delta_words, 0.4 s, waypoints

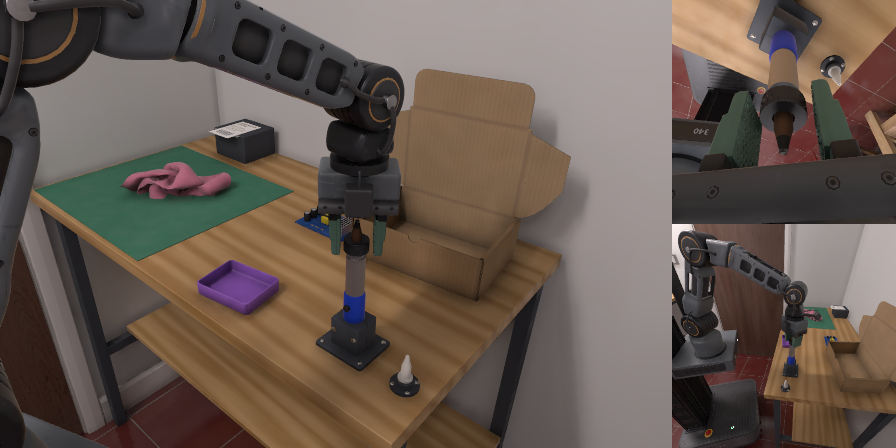R 31 333 561, 0 100 0, 100 0 -3, 42. Camera 510, 1 48 88, 100 -1 0

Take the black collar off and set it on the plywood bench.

R right 0 cw 3 close 42
